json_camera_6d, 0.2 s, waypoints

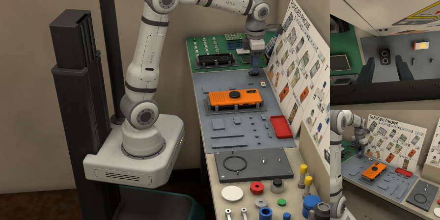R 329 -161 1846, 5 84 55, 4 55 -84, 41. Camera 930, -6 -84 -55
{"arm": {"position": [0.329, -0.161, 1.846], "rotation": [0.998, -0.062, 0.003, 0.036, 0.545, -0.838], "gripper": 0.041}}

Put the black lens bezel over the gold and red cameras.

{"arm": {"position": [0.330, -0.152, 1.851], "rotation": [0.998, -0.062, 0.003, 0.036, 0.545, -0.837], "gripper": 0.032}}
